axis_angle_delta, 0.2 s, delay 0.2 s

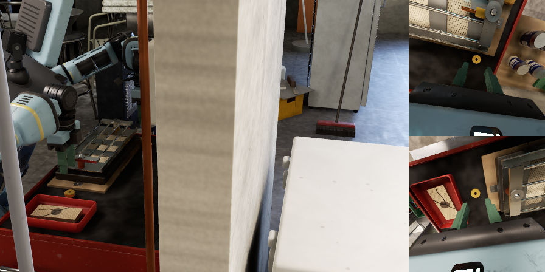R 380 -217 99, 1 0 -100, 0 100 0, 38. L 480 161 106, -1 -1 -100, 0 100 -1, 38. Base. Camera 1052 -1462 798, -20 89 -40, 98 22 1

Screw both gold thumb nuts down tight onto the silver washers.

right position: 0.1 -0.4 -5.2; rotation: -0.96 0.18 0.23 0.2
left position: 0.8 0.0 -5.8; rotation: -0.56 -0.83 0.01 0.5
base: 0.0 0.0 0.0
